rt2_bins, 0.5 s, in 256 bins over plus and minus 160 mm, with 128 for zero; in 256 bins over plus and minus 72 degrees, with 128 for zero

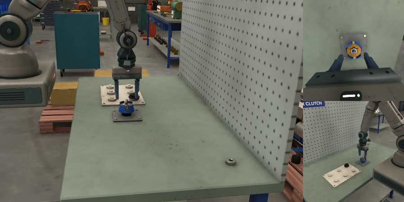R 457 4 87, 0 0 -100, -100 0 0, 65. Base. Camera 316 -1242 498, 18 93 -33, 98 -18 2

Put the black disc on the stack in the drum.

0 154 211 134 128 129 153 103 128 128 128
